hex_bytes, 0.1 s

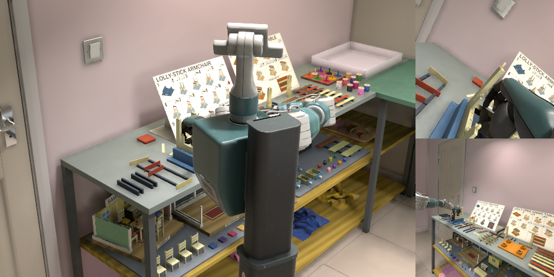R -73 960 1982, -30 92 25, -65 -39 65, 0, tips 18 35 106, 19 56 109, 6 44 65, -10 41 58, -22 41 53. Base. Camera 1037, 0 43 90, 100 -1 0

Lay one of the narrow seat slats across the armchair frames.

8048067DE800800800F617FE7E98028008197FA800800800800800800800800800800800800
